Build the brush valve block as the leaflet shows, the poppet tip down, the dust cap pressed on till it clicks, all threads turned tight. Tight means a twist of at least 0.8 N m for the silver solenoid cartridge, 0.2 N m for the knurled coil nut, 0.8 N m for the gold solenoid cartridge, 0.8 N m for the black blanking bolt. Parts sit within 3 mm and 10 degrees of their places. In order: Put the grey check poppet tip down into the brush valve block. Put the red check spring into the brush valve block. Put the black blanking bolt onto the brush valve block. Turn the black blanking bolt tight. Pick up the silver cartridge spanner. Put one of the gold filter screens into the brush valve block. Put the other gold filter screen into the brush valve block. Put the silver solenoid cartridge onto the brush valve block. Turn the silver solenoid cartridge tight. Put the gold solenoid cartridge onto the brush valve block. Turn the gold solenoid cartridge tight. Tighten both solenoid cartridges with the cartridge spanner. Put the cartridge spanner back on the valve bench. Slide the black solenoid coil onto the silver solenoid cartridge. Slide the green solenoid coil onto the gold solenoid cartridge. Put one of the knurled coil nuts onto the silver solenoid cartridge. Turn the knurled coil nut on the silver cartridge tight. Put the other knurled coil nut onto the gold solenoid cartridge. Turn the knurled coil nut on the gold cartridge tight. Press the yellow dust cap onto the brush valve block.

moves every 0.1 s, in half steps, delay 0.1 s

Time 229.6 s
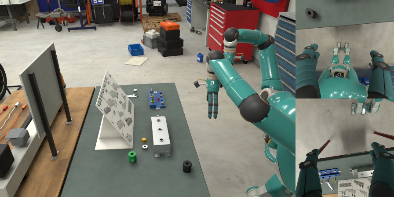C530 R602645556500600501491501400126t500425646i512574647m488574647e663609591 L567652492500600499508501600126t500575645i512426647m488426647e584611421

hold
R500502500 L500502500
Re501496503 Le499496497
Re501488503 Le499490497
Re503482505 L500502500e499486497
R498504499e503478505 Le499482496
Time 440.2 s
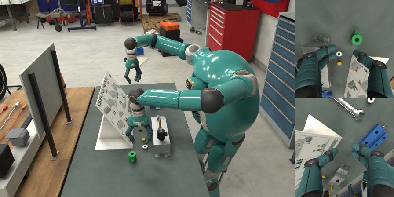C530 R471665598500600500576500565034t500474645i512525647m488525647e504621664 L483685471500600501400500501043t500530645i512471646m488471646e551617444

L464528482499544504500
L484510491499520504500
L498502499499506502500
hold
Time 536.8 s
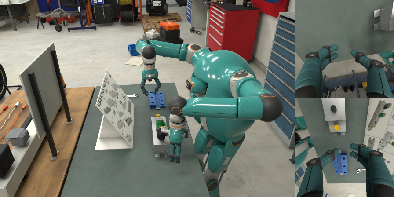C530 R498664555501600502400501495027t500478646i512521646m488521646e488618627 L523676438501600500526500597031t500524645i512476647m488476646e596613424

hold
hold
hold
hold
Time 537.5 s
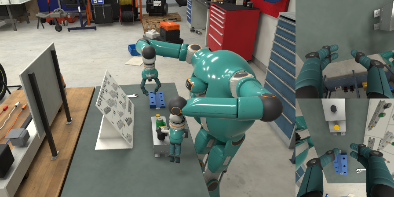C530 R498664555501600502400501495027t500478646i512521646m488521646e488618627 L523676438501600500526500597031t500524645i512476647m488476646e596613424

done
